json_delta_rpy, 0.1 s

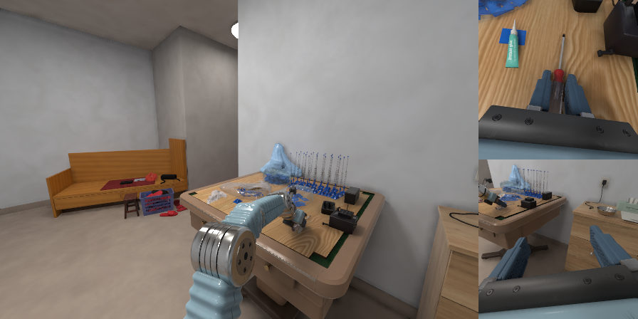R 316 -256 170, 90 44 -7, 44 -86 26, 94. L 704 370 21, 77 -1 -64, -1 -100 0, 24. Camera 37 66 420, 69 70 -18, 71 -70 0

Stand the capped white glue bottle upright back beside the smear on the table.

{"left": {"grip": 0.20}}
